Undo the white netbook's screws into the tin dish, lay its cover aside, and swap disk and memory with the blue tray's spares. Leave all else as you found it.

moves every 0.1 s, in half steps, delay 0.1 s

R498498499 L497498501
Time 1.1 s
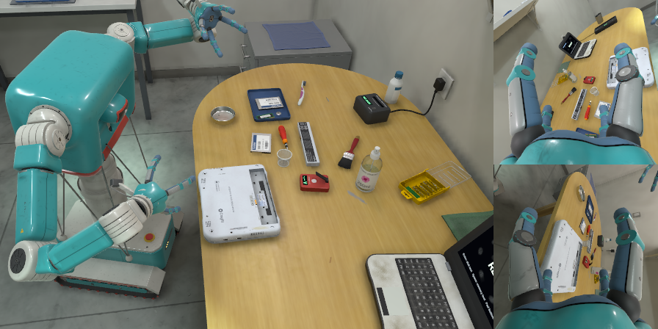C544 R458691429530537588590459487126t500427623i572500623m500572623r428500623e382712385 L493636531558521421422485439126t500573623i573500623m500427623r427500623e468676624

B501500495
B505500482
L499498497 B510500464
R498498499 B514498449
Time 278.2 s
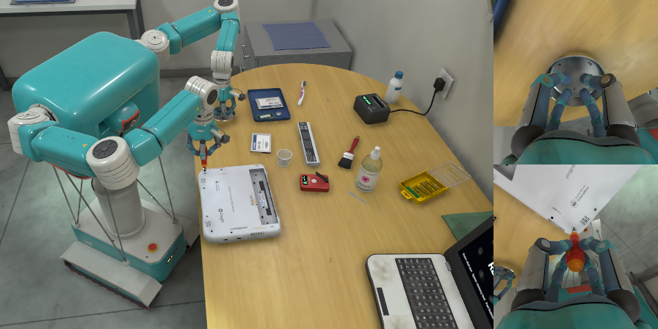C544 R478701470498600501401498485016t500485621i514500622m500515622r484500622e433658415 L490725553500600500514500401022t500518623i518500623m500482623r482500623e492661625

R499504502500472500500i461507464m505461464r539508466
Rt500529478i461507464m505461464r539508466
Ri461507464m505461464r539508466
Ri461507464m505461463r539508466
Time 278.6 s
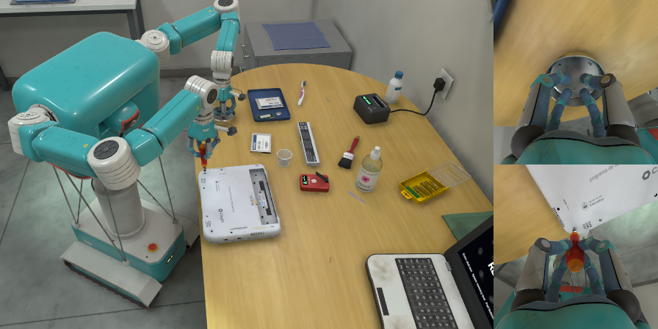C544 R478701470498600500411498455016t500485621i514500622m500515622r484500622e433659416 L490725553500600500514500401022t500518623i518500623m500482623r482500623e492661625

R498498499i461507464m505461463r539508466
R498494499499508502500i461507464m505461464r539508466
R498494499499548502500i461507464m505460463r539508466
R497494501500592500500t500527480i463508467m505462466r537509469e498490499
R497496501500612500500t500523485i469509476m506468475r531510478
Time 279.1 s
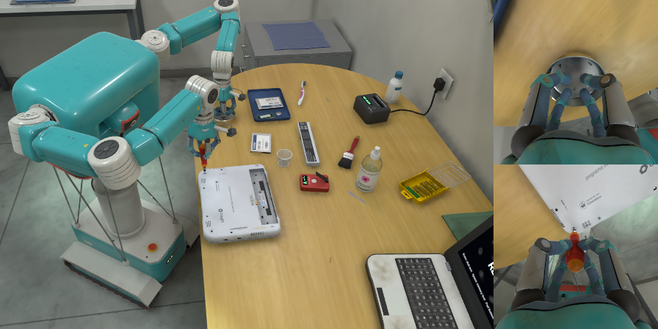C544 R478700470497600500405497468016t500485621i514500622m500514622r484500622e433659416 L490725553500600500514500401022t500518623i518500623m500482623r482500623e492661625

R497496503500618500500t500525483i467508473m506465471r533509475e492484493
R497498503500618500500t500527480i464507468m504460461r537508470
R497496503499618502500t500530477i461507464m504457454r539508466
R497496501499618502500i461507464m504459459r539508466e494486498
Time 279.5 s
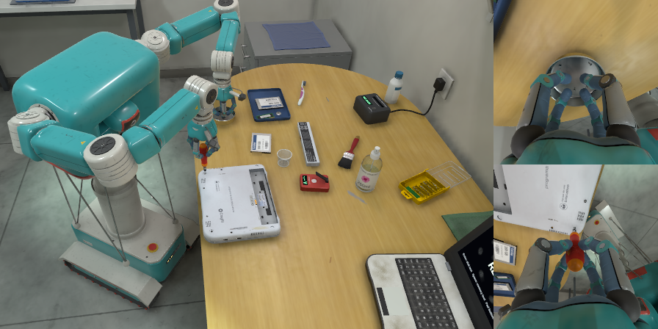C544 R478700470499600502413498550017t500484622i514500622m500514622r484500622e432656415 L490725553500600500514500401022t500518623i518500623m500482623r482500623e492660625

R499496502500618500500i461507464m505461464r539508466
R499498504500618500500i461507464m505462465r539508466e494480500
R499498504499618502500i461507464m505460463r539508466
R499496502499618502500i461507464m504460461r539508466
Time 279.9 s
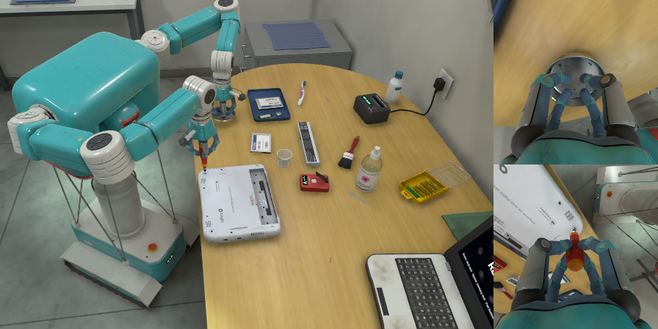C544 R478700470500600502482498598016t500484621i514500622m500514622r484500622e430652415 L490725553500600500514500401022t500518623i518500623m500482623r482500623e492661625

R499498502500620500500i461507464m504460461r539508466
R499496502500618500500i461507464m505460462r539508466e494476504
R499498502500618500500i461507464m505460463r539508466
R502496501500618500500i461507464m505460463r539508466
